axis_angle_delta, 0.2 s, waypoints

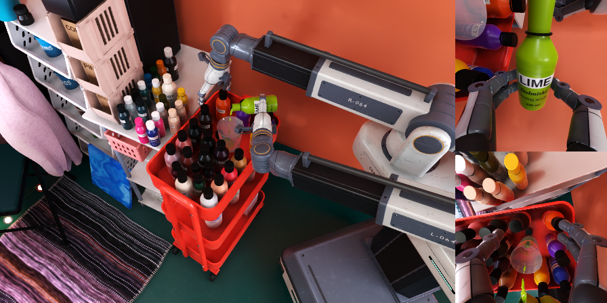R 460 -635 917, 14 -16 -98, -86 -51 -4, 89, tips 0 -54 146, 12 52 147, -12 52 147. L 329 -509 933, -37 -89 -25, -6 -25 97, 47, tips 0 37 145, 12 -27 147, -12 -27 146. Camera 668 143 1763, -18 -52 -83, -95 32 0

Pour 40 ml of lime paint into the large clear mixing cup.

right position: 0.1 0.0 0.0; rotation: 0.99 0.03 0.17 0.6; gripper: 8.9; thumb: 0.0 0.0 0.0; index: 0.0 0.0 0.0; middle: 0.0 0.0 0.0
left position: 0.1 0.0 0.0; rotation: -0.91 -0.39 0.14 0.1; gripper: 3.2; thumb: 0.0 -3.4 -1.1; index: 0.0 2.7 -1.0; middle: 0.0 2.6 -0.9
